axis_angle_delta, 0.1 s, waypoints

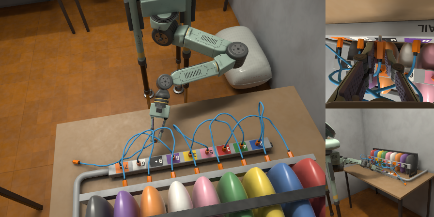R 721 -129 91, 81 -31 -50, 30 95 -9, 17. Base. Camera 1200 -120 1078, -53 4 -85, 16 99 -5

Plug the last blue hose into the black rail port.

position: 3.2 1.0 0.0; rotation: -0.19 -0.96 -0.20 16.5; gripper: 0.0
base: 0.0 0.0 0.0
